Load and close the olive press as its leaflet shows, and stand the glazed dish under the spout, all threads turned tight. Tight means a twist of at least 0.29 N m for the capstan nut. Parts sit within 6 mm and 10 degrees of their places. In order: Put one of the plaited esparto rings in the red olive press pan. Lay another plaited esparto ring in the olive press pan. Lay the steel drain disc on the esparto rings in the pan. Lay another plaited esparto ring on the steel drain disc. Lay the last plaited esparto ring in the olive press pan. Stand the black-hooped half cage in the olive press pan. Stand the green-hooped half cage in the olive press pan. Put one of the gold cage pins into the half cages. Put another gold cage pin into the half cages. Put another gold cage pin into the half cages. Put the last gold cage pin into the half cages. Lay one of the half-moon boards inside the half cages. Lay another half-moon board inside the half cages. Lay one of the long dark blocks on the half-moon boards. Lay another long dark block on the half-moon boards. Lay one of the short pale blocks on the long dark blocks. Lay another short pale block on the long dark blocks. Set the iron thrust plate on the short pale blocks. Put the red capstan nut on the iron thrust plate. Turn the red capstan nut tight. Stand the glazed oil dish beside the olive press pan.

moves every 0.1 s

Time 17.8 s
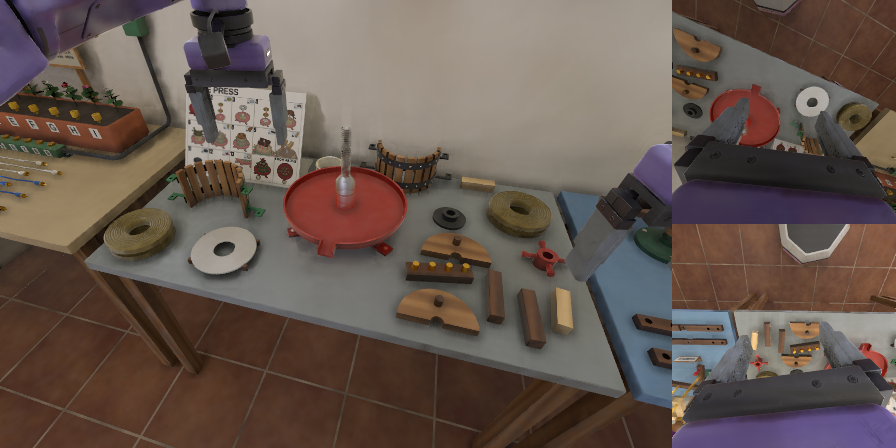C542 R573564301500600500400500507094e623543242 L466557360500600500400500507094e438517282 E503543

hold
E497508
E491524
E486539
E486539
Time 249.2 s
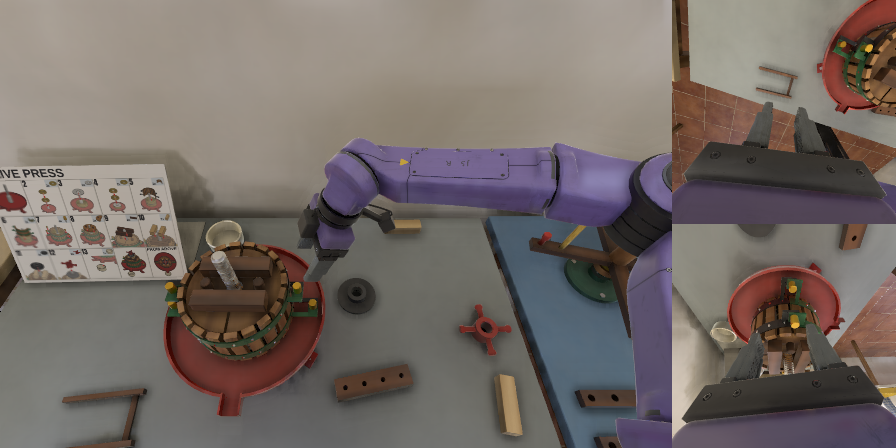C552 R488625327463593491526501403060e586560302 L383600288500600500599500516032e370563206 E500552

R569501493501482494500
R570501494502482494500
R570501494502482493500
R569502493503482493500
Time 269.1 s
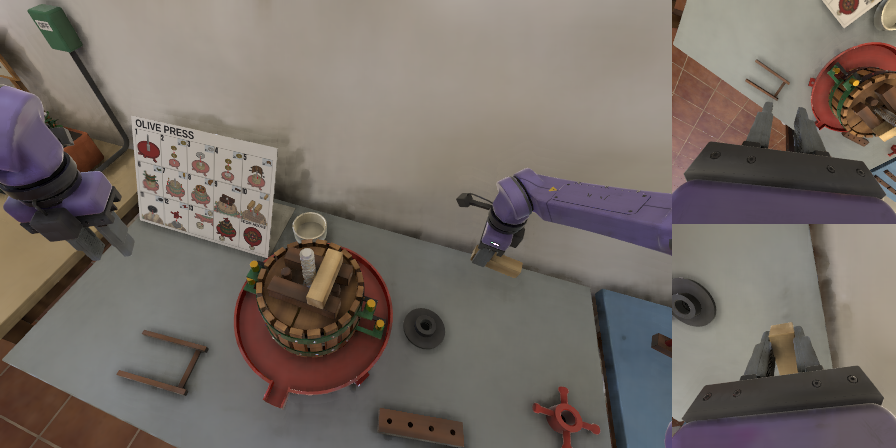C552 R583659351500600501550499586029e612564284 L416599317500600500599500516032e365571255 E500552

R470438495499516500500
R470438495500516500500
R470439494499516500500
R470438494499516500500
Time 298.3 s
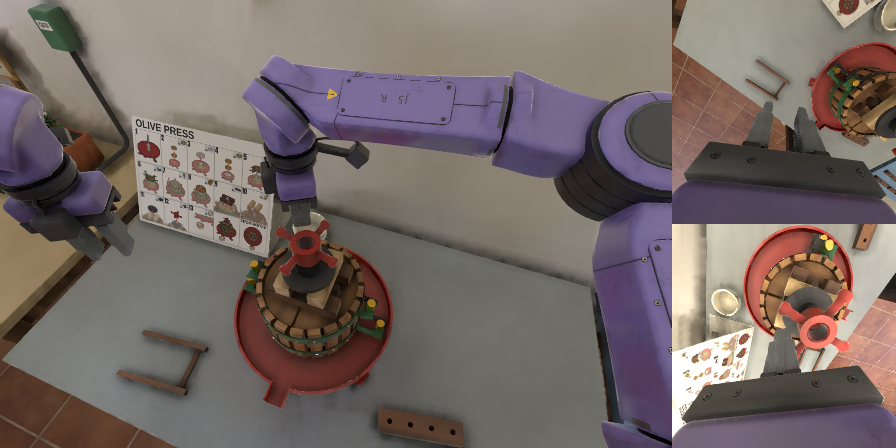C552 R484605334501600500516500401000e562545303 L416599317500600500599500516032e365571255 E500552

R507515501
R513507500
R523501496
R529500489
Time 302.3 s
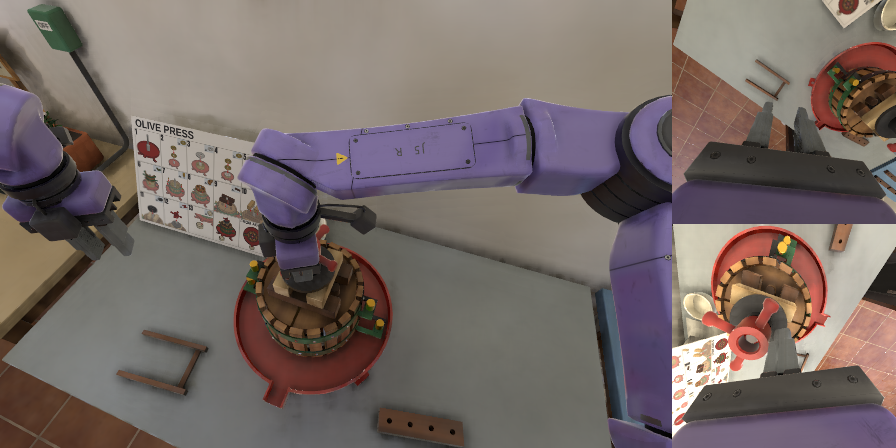C552 R483611312501600500515500401000e568546303 L416599317500600500599500516032e365571256 E500552

R461501533
R478501546
R501501551
R522501548
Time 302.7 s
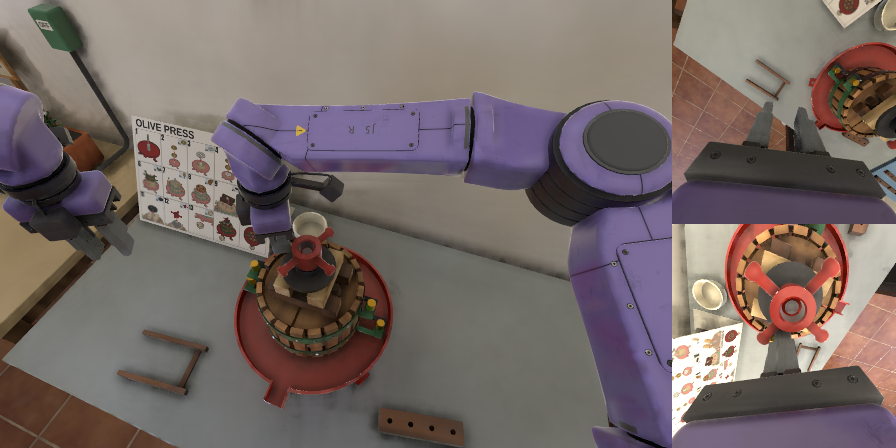C552 R477611327501600499516499401000e556548304 L416599317500600500599500516032e366571256 E500552

R541501533
R552501514
R551501489
R542500469
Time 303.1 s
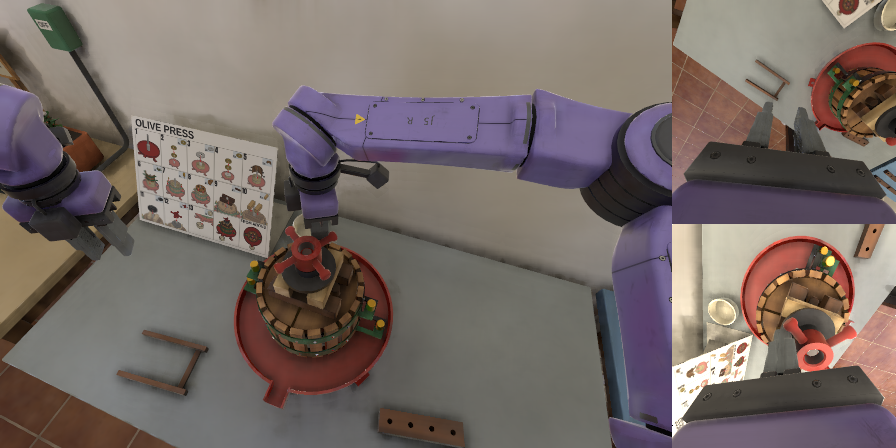C552 R493612330500600500516500401000e570548303 L416599317500600500599500516032e365571255 E500552

R522500453
R503500448
R482501453
R468501465
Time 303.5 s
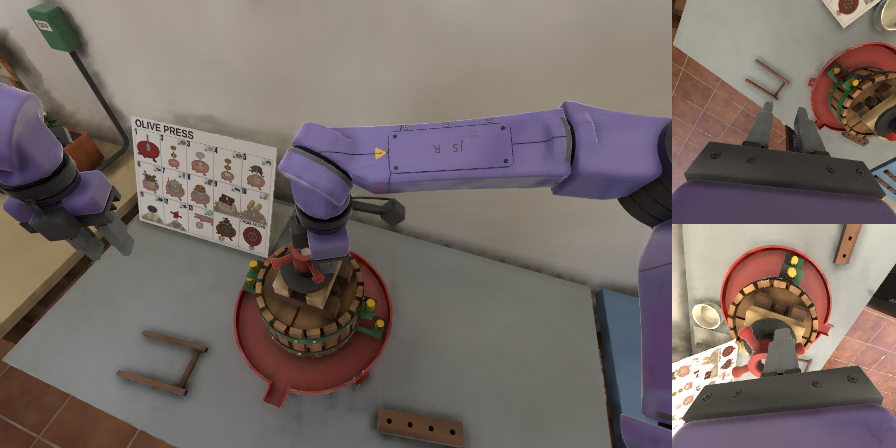C552 R493612314500600501515501401000e576546301 L416599317500600500599500516032e365571256 E500552

R462501481
R463501493
R470501504
R477500508
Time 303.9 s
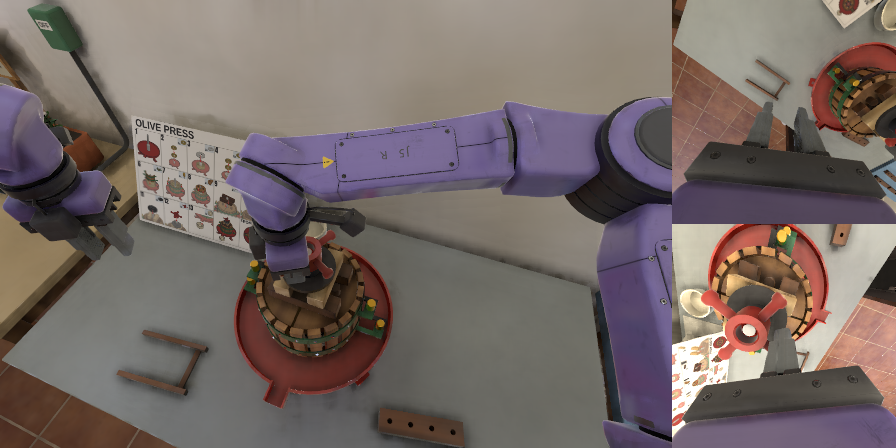C552 R481612312501600500515500401000e565547303 L416599317500600500599500516032e366571256 E500552

R484500509
R489500507
R493500505
hold
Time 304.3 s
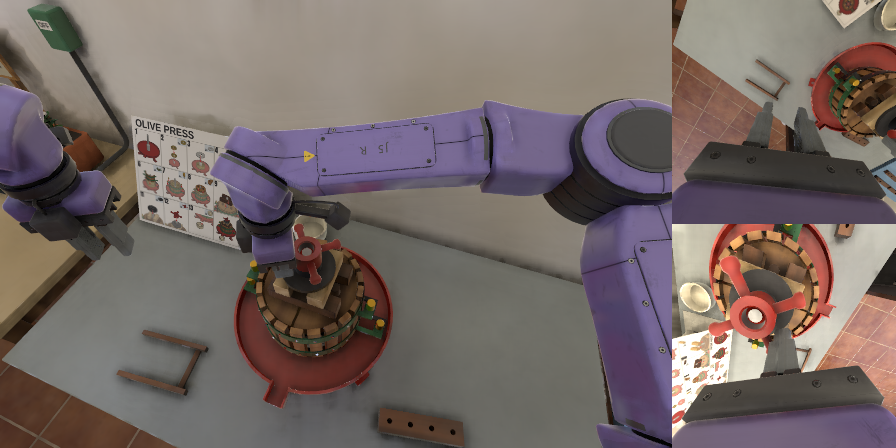C552 R478612315501600500516500401000e560547304 L416599317500600500599500516032e366571256 E500552

hold
hold
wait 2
R500500501
R499500502
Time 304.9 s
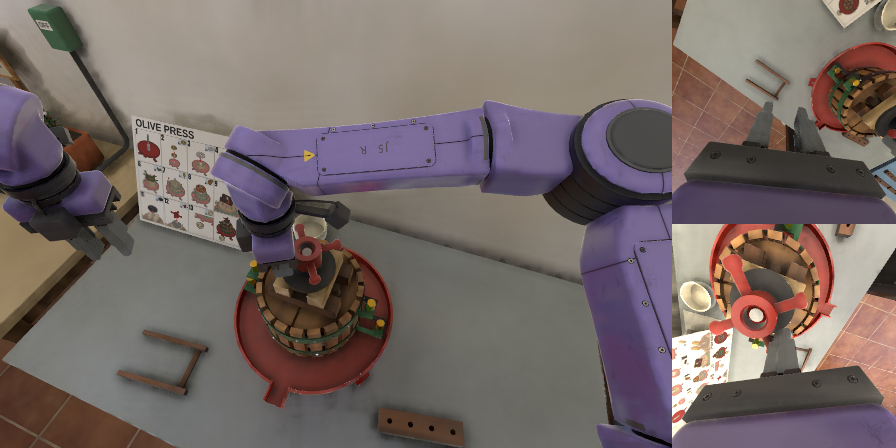C552 R477612315500600500516500401000e560547304 L416599317500600500599500516032e365571256 E500552

R498500504
R497500505
R497500505
R497500505
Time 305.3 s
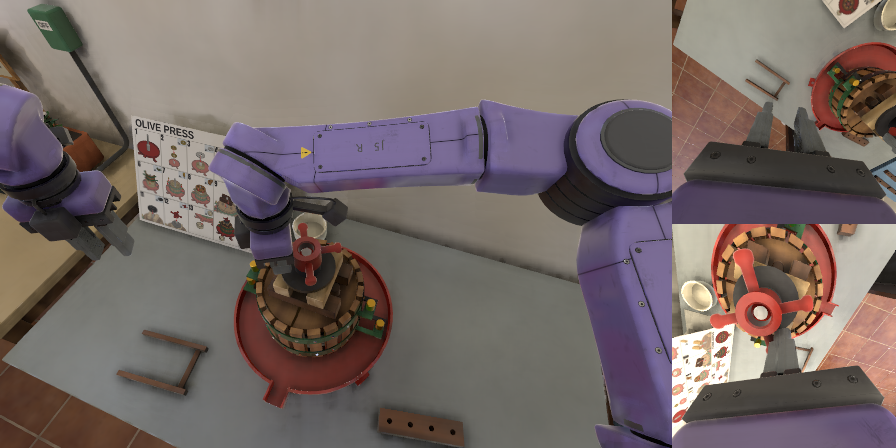C552 R477612316501600500516500401000e559548304 L416599317500600500599500516032e365571256 E500552

R497500505
R497500505
R497500505
R498500506
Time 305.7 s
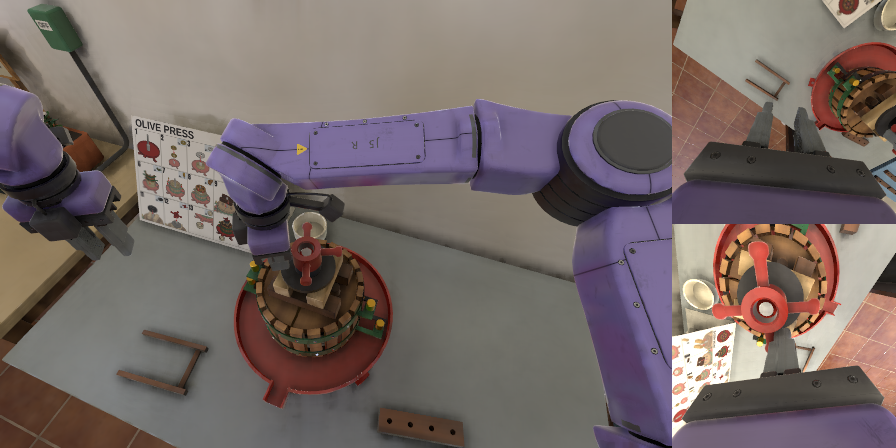C552 R476612318501600500516500401000e557548304 L416599317500600500599500516032e365571256 E500552

R498500506
R498500506
R498500506
R499500506
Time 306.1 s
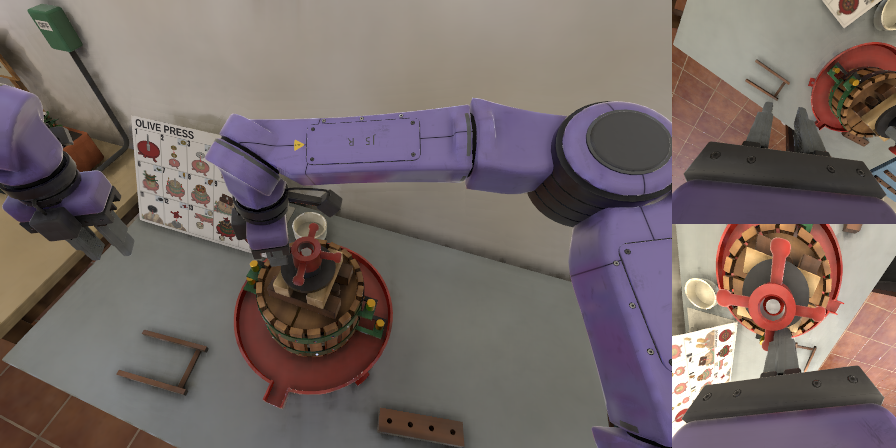C552 R475612320501600500516500401000e556548304 L416599317500600500599500516032e365571256 E500552

R499500506
R499501506
R500501507
R500500507
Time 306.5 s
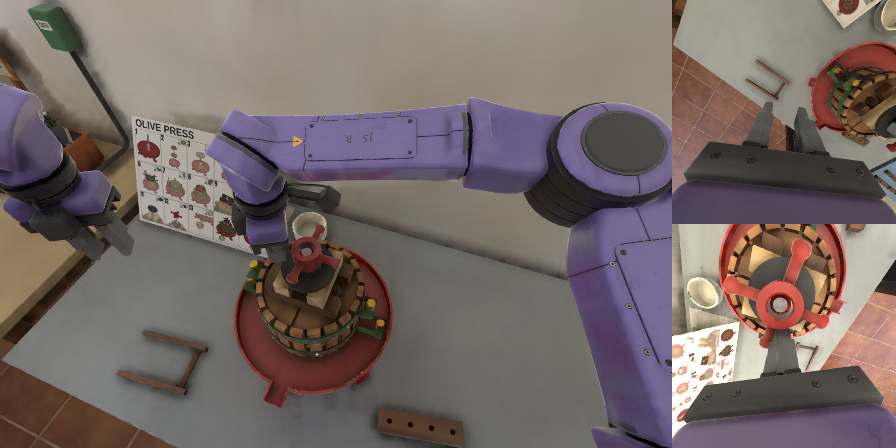C552 R475612322501600500516500401000e556548304 L416599317500600500599500516032e365571256 E500552

R501500507
R500500506
R501500506
R501500506
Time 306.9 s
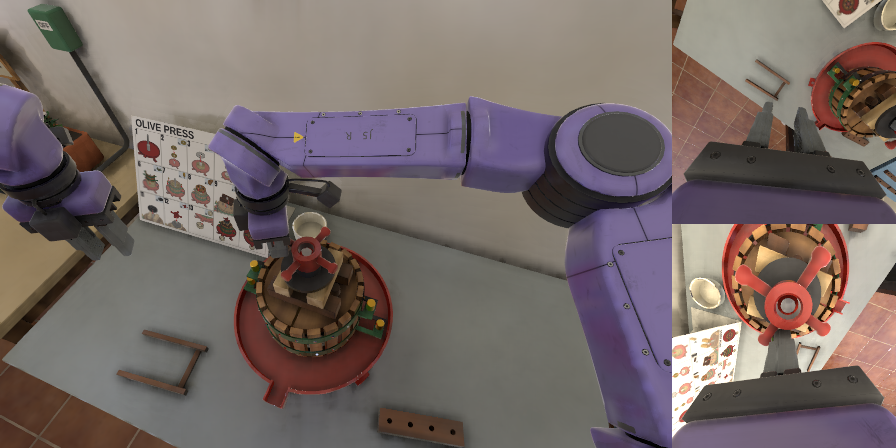C552 R475612324501600500515500401000e556549304 L416599317500600500599500516032e365571256 E500552

R501500507
R501500507
R502500506
R503500506
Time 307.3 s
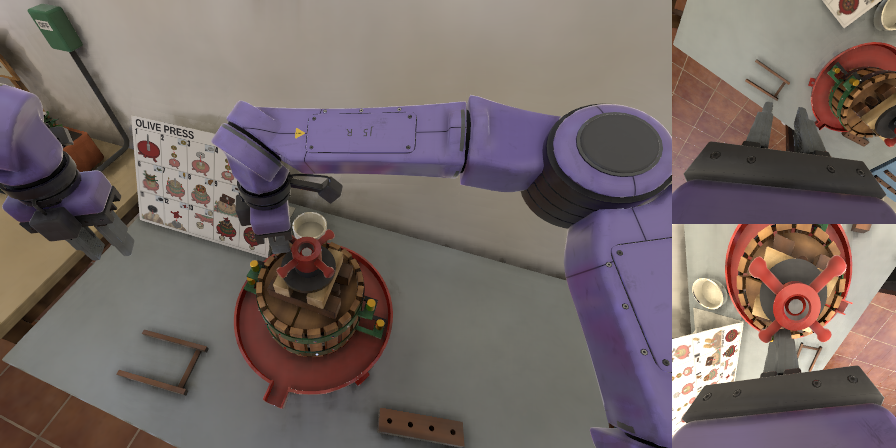C552 R475612326501600500516500401000e556549304 L416599317500600500599500516032e365571256 E500552

R503500506
R503500507
R503500507
R504501507
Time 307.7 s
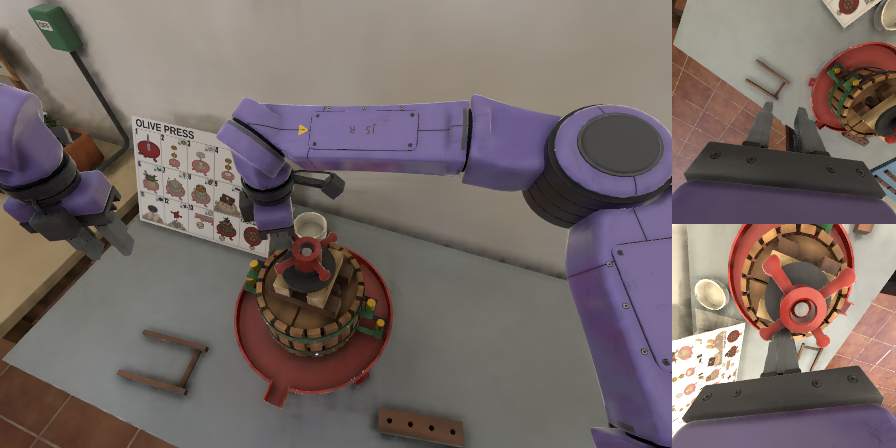C552 R476612328500600500516500401000e556549304 L416599317500600500599500516032e365571256 E500552

R504501506
R504501506
R504500507
R505501507
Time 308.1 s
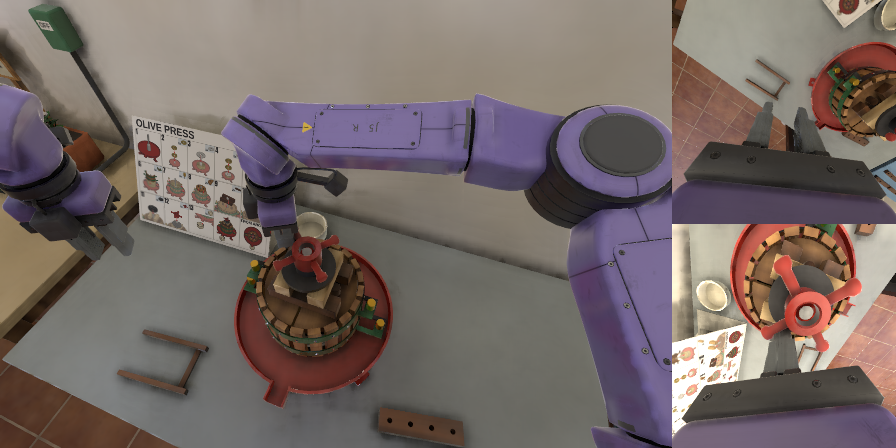C552 R477612330500600500516500401000e557549305 L416599317500600500599500516032e366571256 E500552

R506501508
R506501508
R507501508
R506501508
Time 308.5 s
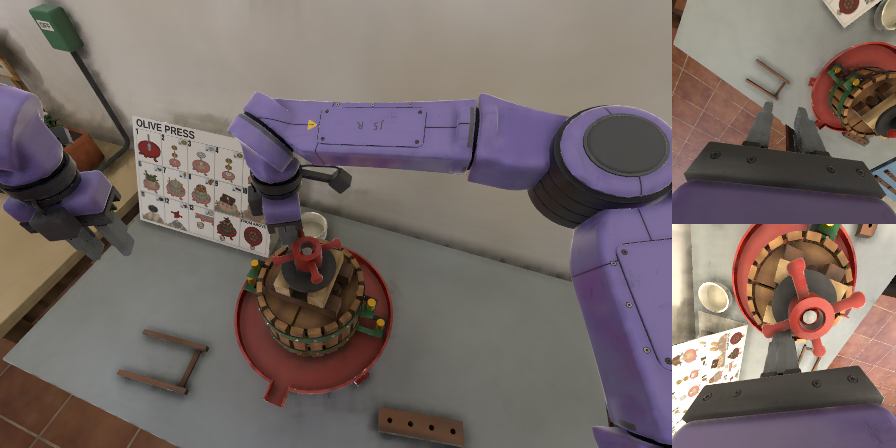C552 R479613331500600499515499401000e558549305 L416599317500600500599500516032e366571256 E500552

R507501508
R506500507
R507500507
R507500507
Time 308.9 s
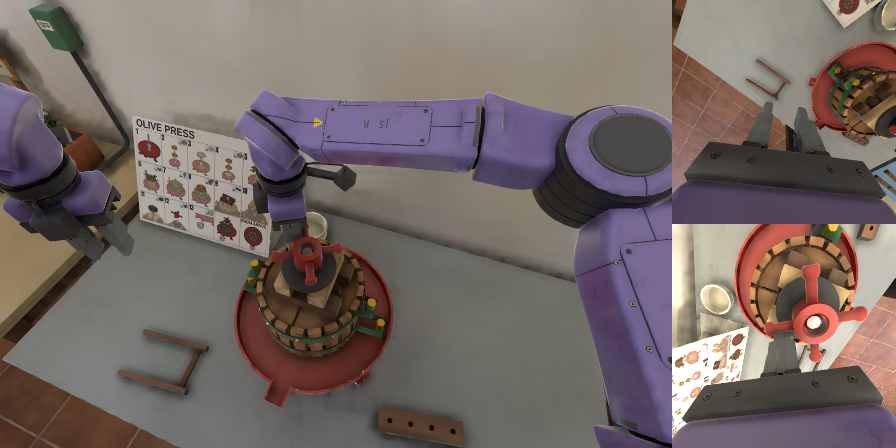C552 R480613332500600499516499401000e559549305 L416599317500600500599500516032e366571256 E500552

R508500507
R508500507
R509501506
R511501506
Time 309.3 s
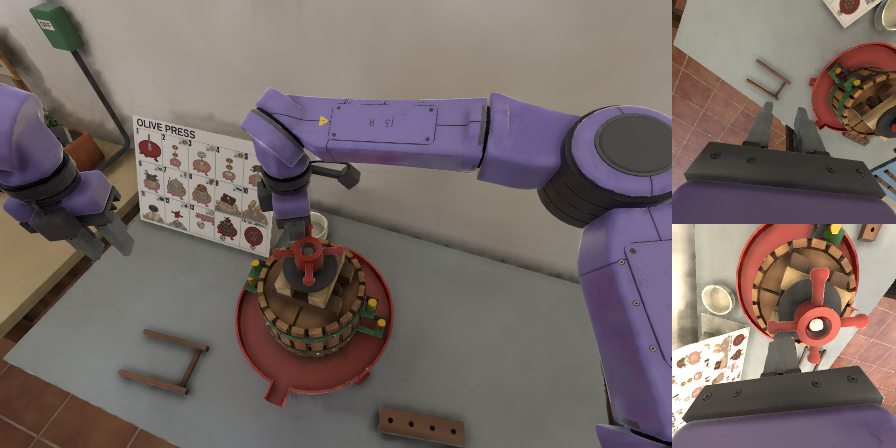C552 R482613333500600499516499401000e561549305 L416599317500600500599500516032e366571256 E500552

R513501506
R503501503500500500500
hold
hold
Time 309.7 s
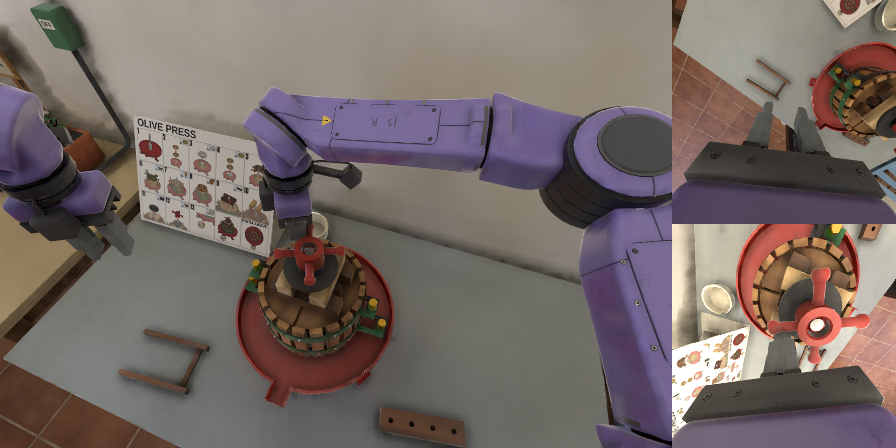C552 R482613333499600499516499401000e561550305 L416599317500600500599500516032e366571256 E500552

hold
hold
hold
R505500505502500498500
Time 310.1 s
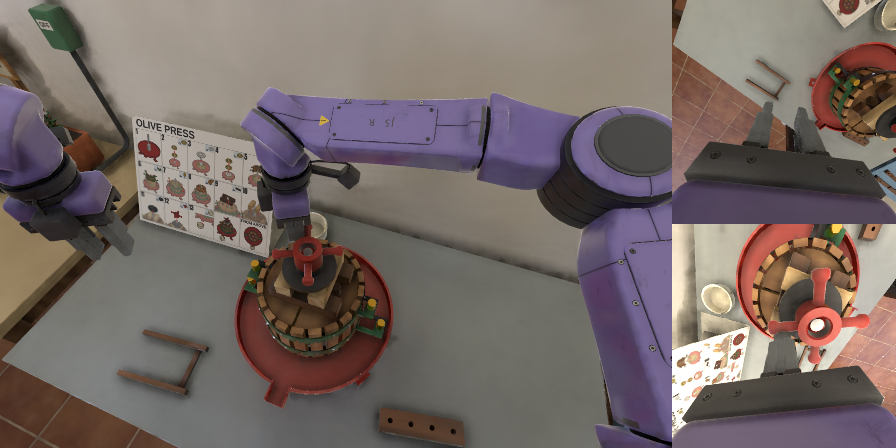C552 R481613333499600499516499401000e561549305 L416599317500600500599500516032e366571256 E500552

R506500505
R507500506 L501500500
R509500506
hold
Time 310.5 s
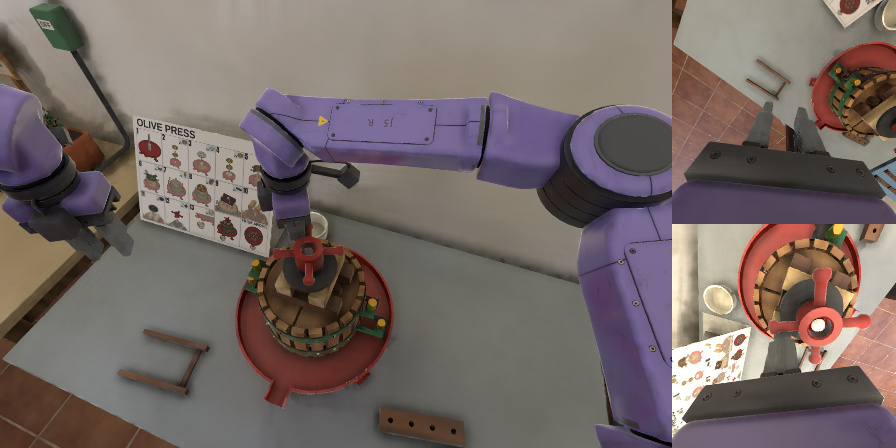C552 R482613333500600500516500401000e561549305 L416599317500600500599500516032e366571256 E500552

R510500506501501499500 L504499502
hold
hold
hold
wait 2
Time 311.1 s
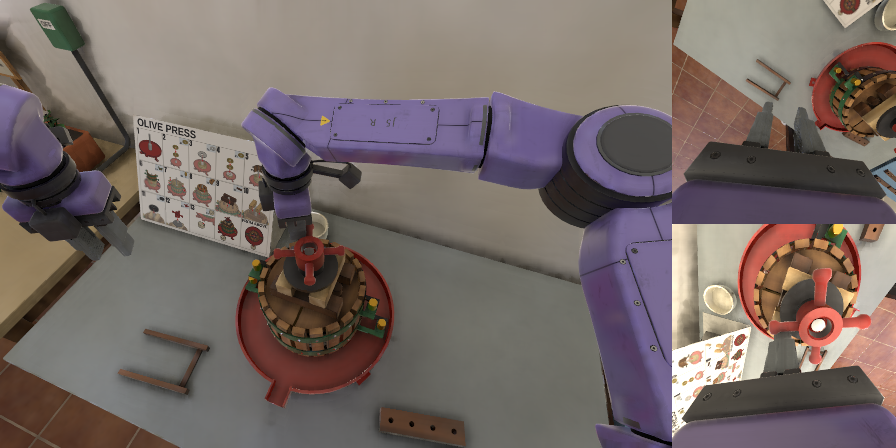C552 R482613333500600500516500401000e562549305 L416599317500600500599500516032e367571256 E500552

R504500502 L510505508499496500508
R499498499 L517511514498491500500
R496492497 L527521524497484500500
R495484496 L533527529496480499500
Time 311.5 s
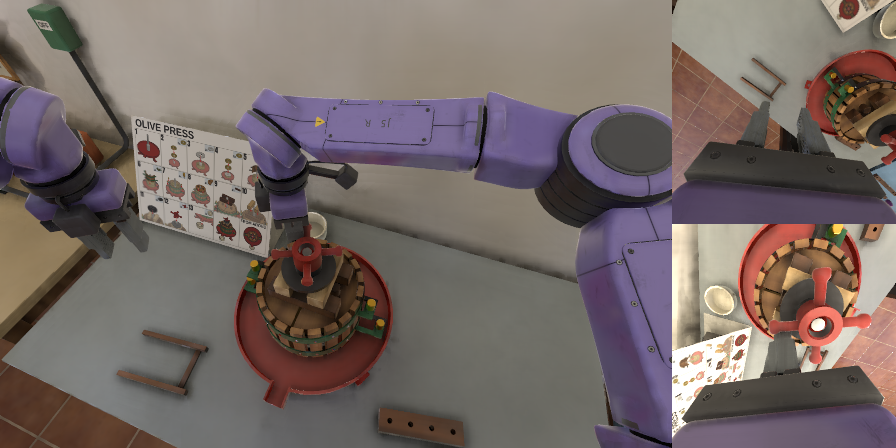C552 R480612332501600501515501401000e559549304 L420603321500600498597500525040e367573261 E500552

R497475495501499499500 L536532532496476498500
R502473495500497499500 L538534533495474497500
R515478495500493500500 L539535535496473497500
R531485495499489500500 L541535537496473497500e531529539
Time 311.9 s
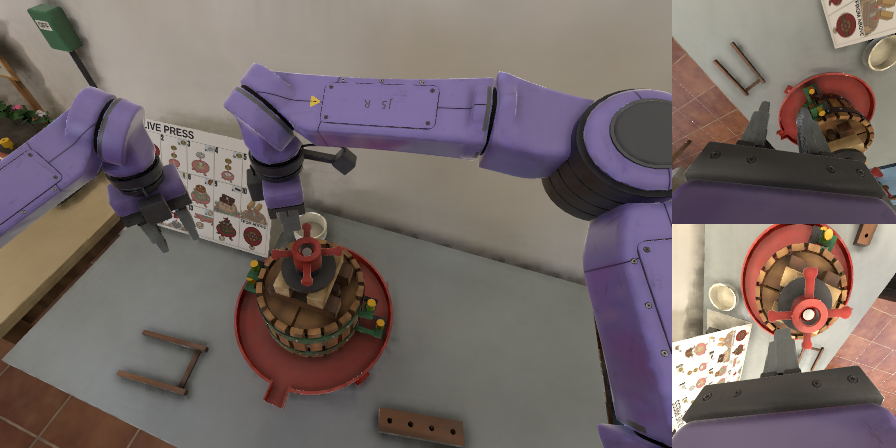C552 R481604331501600501519501402000e560544303 L433615332504600492585500553040e376580277 E500552

R547491493500485500500 L542535538497473497500e534532535
R557493491500481500500 L543535538497473496500
R562494490500479499500 L543535538497473495500
R564494490499478499500 L542535538498473495500
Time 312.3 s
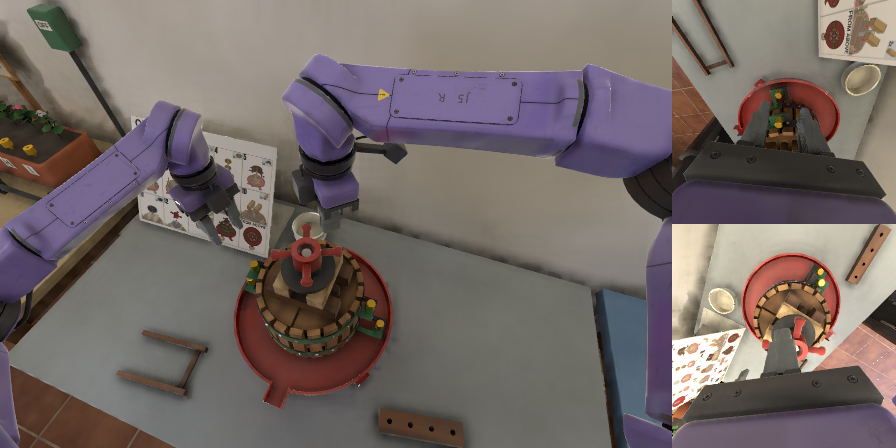C552 R499601328500600502539502408000e577542298 L447627345511599490563501578040e388591288 E500552

R564495490499478499500 L542535538498473495500
R564496490499478499500 L542535539499473495500
R564498490499478499500 L542535539499473495500
R565498490499478499500 L541535539500473494500
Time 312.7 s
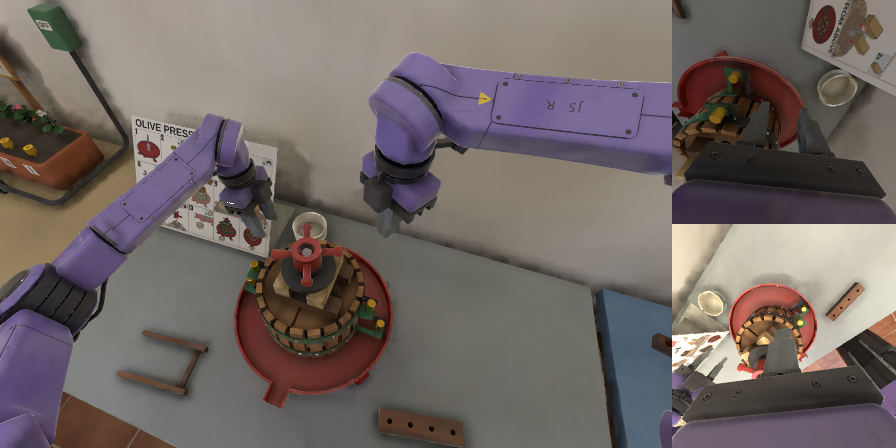C552 R521599325500600502562501422000e597541289 L463640359520598492534501594040e404600296 E500552

R564499489499478499500 L541535539500472494500
R564499489499478499500 L540535539501473494500e546513510
R563500490499478499500 L536535536501476495500e541505510
R564500490499478499500 L530535530502480496500e535503507
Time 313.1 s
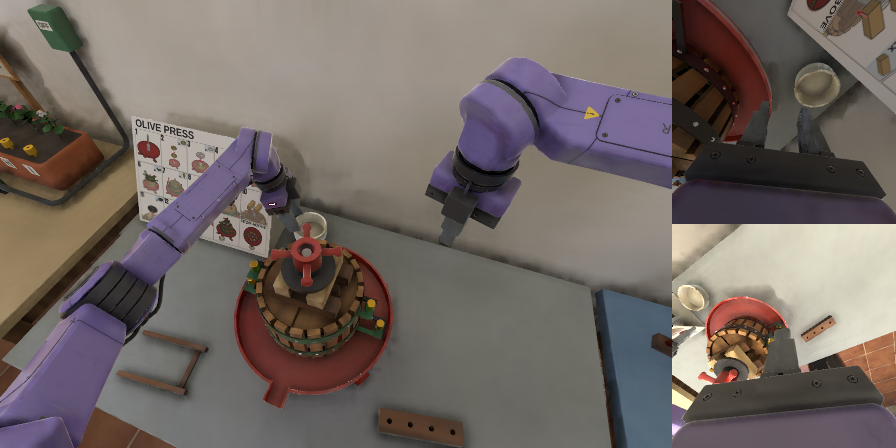C552 R544599321500600501581501441000e614545274 L477652372528596498503501600040e421605300 E500552

R564500490500478499500 L520532520502486497500e525504504
R563499490500478498540 L510526511502492498500e514504501
R561499490500479498540 L502516505e506503499
R556499491499480498540 L499507502e501502499
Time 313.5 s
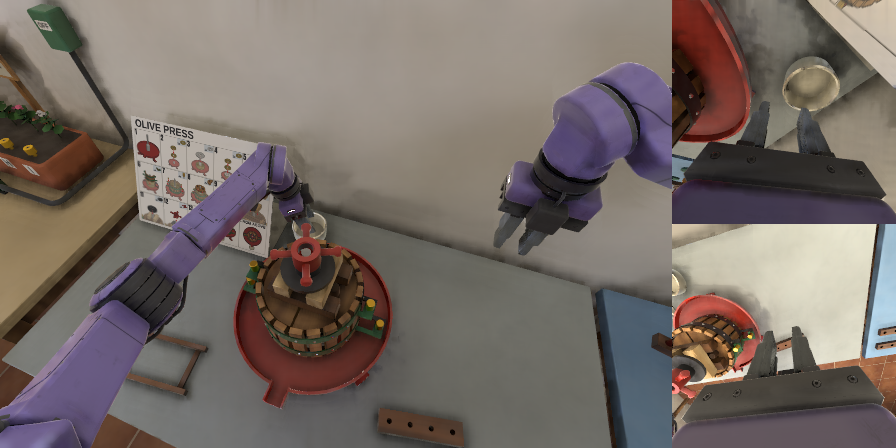C552 R566598317500600502593500464039e625553258 L482662377530595503490500600040e428605301 E500552

R546500493499484499540
R534500495499488499540
R520500497499493499517
hold
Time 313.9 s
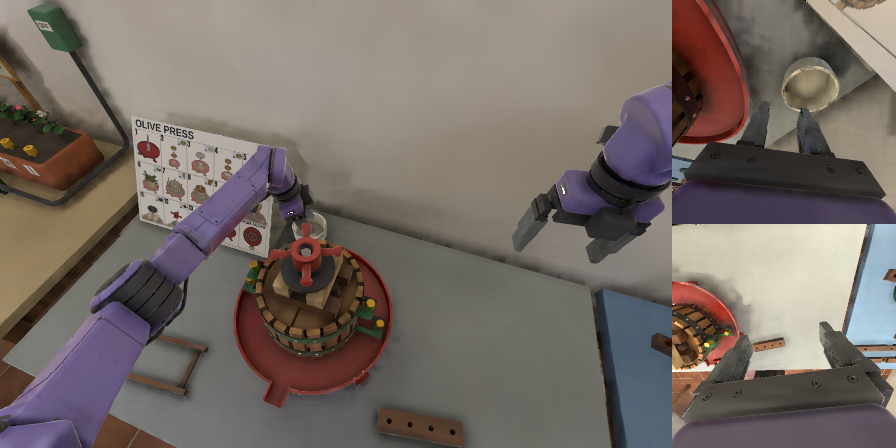C552 R579599315500600501598500480094e629560249 L482663377530595504490499600040e427606301 E500552

hold
hold
hold
hold
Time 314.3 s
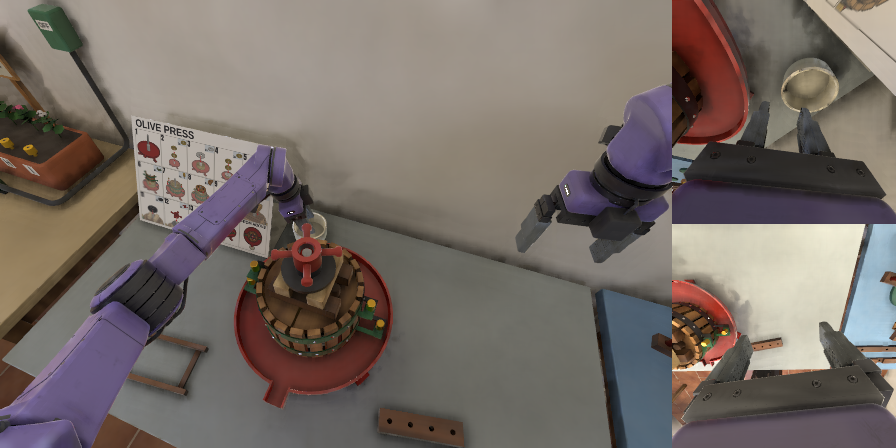C552 R580598315501600501598499481094e629560249 L482663377531595504490499600040e428606301 E500552

L500508500
L500517500
L501528500
L501532500
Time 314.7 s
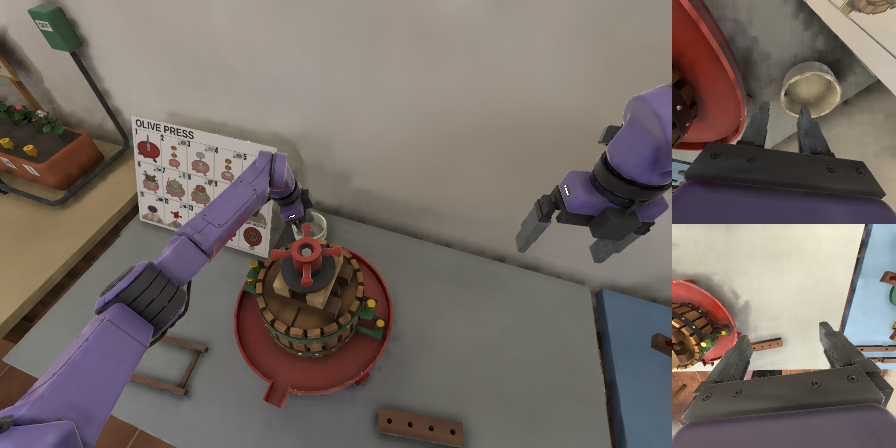C552 R580599315501600501598499481094e629560249 L482668378530595503490500600040e429607300 E500552

L501532500
L500528500
L500522500
L500516499
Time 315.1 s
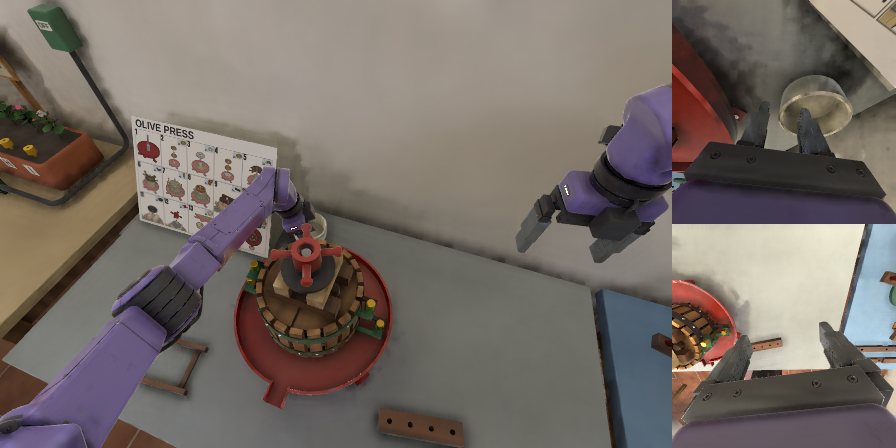C552 R580599315501600501598499481094e629560249 L482678377531595503490500600040e434609300 E500552

L500509500
L500504500
L500501500500500500500
L500500500500500500460
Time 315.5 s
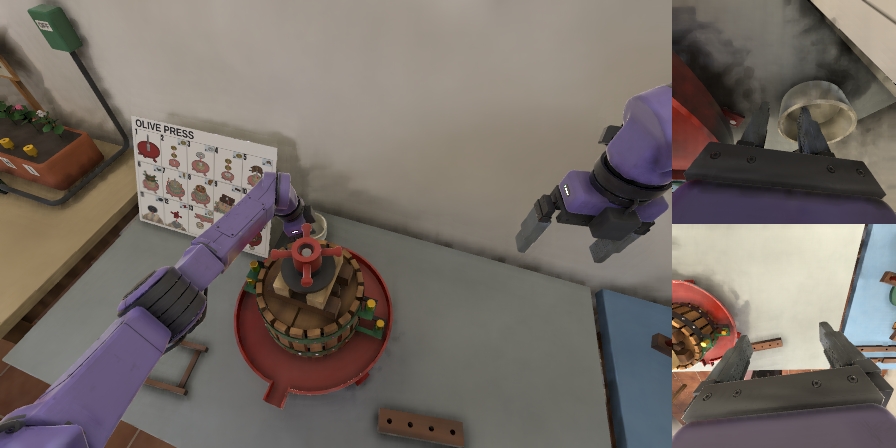C552 R580599315501600501598499481094e629560249 L482680377531595503490500600040e436609299 E500552

hold
hold
hold
hold
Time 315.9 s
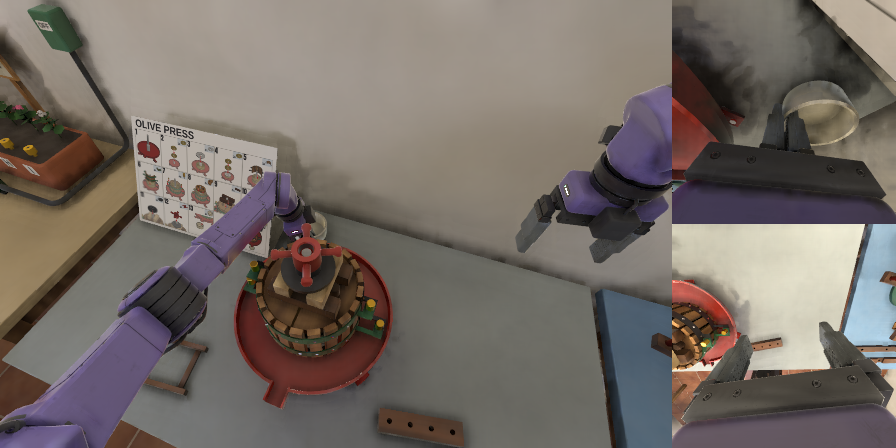C552 R580599315501600501598499481094e629560249 L482680377531595504490499600008e436609299 E500552

hold
L499491500
L499480500e487495503
L500466500499502500500
L500457499500505500500
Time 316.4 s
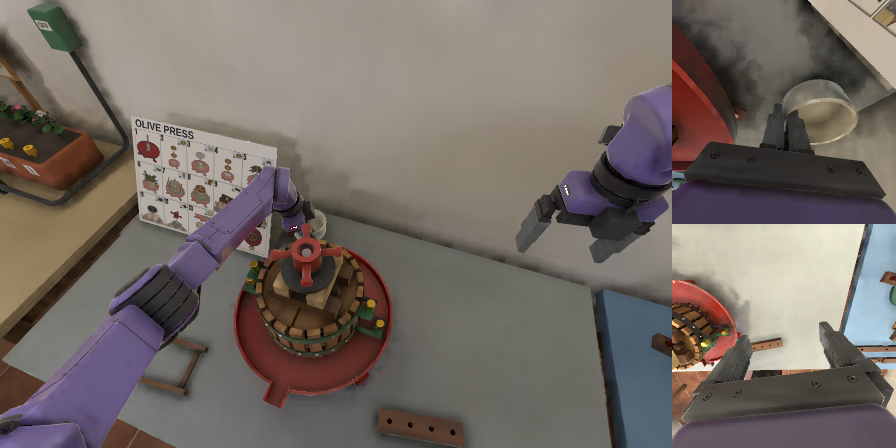C552 R580599315501600501598499481094e629560249 L482675377530595503491500600008e432607300 E500552

L501446499500509500500
L500439499500512500500
L500433499500513500500
L499432498500514500500
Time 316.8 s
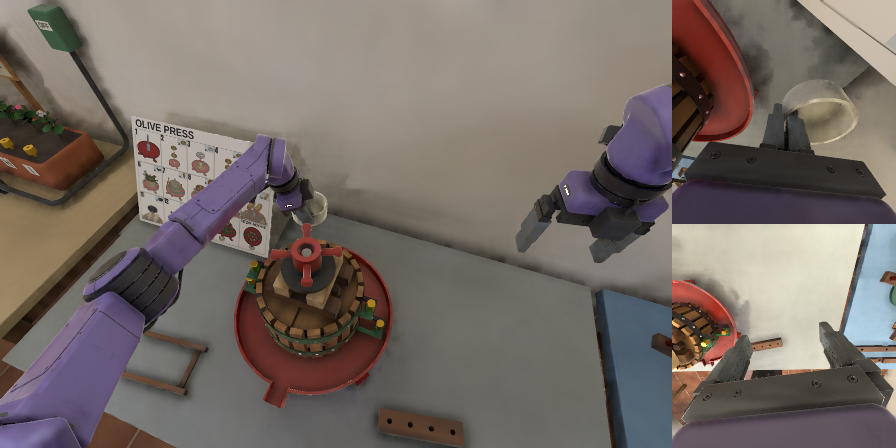C552 R580599315501600501598499481094e629560249 L482655377530595499503500600008e426600303 E500552

L497435495500514500500
L492440492500514500500
L486449488500513500500
L480455484500513499500
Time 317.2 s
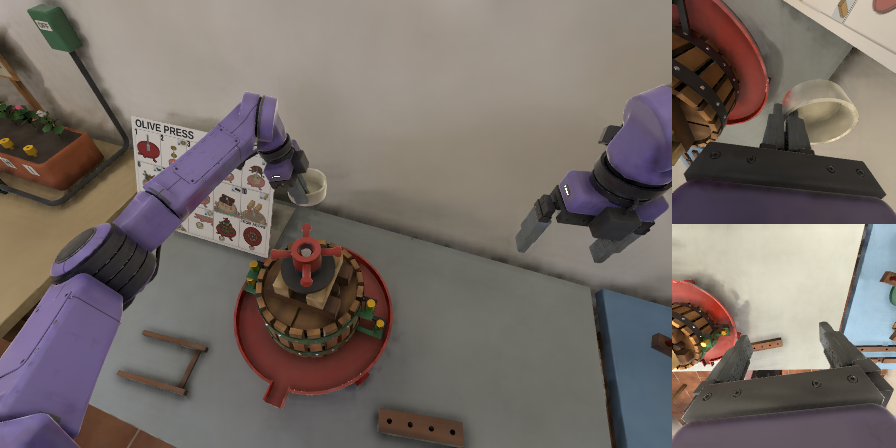C552 R580599315501600501598499481094e629560249 L480634375530595495519500598008e421590306 E500552

L474464479499513499500
L468470474499514500500
L461479469500514500500
L456485465500514500500e454499479
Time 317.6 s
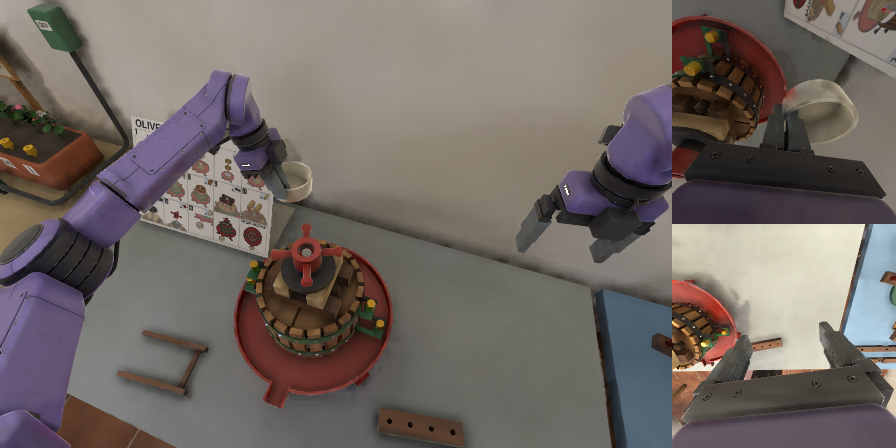C552 R580599315501600501598499481094e629560249 L470623366529595490535500594008e409586303 E500552

L451493461500514500500
L448496459499513500500
L446499458499514500500
L445499457499513500500
